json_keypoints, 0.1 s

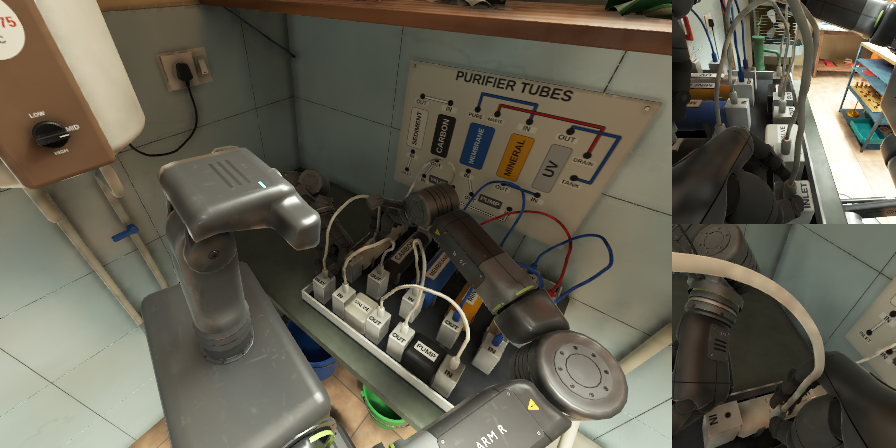R 426 147 1065, -18 19 -97, 50 87 8, 6, tips 15 37 124, 24 57 125, 7 58 125, -10 43 56, -22 42 50. L 284 167 1004, -56 -29 -78, -47 88 0, 7, tips 18 -31 125, 17 -63 125, 6 -45 63, -10 -43 56, -22 -42 51. Base. Camera 28 -249 1569, 43 63 -65, 82 -57 0
{"right": {"points": [447.4, 123.7, 1180.8, 419.7, 135.4, 1063.9, 432.5, 157.8, 1066.0], "thumb": [14.6, 36.6, 123.7], "index": [24.0, 56.5, 125.0], "middle": [6.5, 58.3, 125.3], "ring": [-9.9, 42.7, 55.5], "little": [-21.9, 41.9, 50.4]}, "left": {"points": [351.1, 202.5, 1097.1, 278.0, 179.6, 1003.7, 290.8, 155.2, 1003.7], "thumb": [18.3, -31.4, 124.9], "index": [17.0, -63.1, 125.5], "middle": [6.1, -44.7, 62.9], "ring": [-10.1, -42.8, 56.0], "little": [-21.9, -41.8, 50.9]}, "base": [0.0, 0.0, 0.000]}

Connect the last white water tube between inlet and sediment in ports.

{"right": {"points": [447.4, 123.6, 1180.7, 421.1, 137.9, 1064.0, 431.0, 155.2, 1065.6], "thumb": [17.1, 53.5, 117.7], "index": [22.2, 49.0, 122.2], "middle": [5.9, 49.2, 121.2], "ring": [-10.1, 42.5, 55.7], "little": [-21.4, 41.5, 50.8]}, "left": {"points": [351.1, 202.5, 1096.9, 276.4, 182.5, 1003.6, 292.3, 152.3, 1003.6], "thumb": [16.5, -26.8, 124.8], "index": [16.0, -67.1, 125.5], "middle": [6.1, -42.7, 69.9], "ring": [-10.1, -40.8, 62.0], "little": [-20.9, -39.8, 55.9]}}
